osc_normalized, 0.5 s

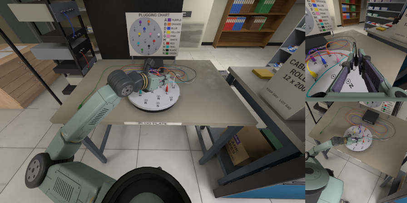R 689 -124 996, 58 -73 -36, -77 -64 5, 11. Base. Camera 237 -10 1303, 70 -9 -71, -12 -99 0

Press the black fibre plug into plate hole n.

[0.047, 0.179, -0.341, -0.184, -0.140, -0.097, 1.00, 0.000, 0.000, 0.000]
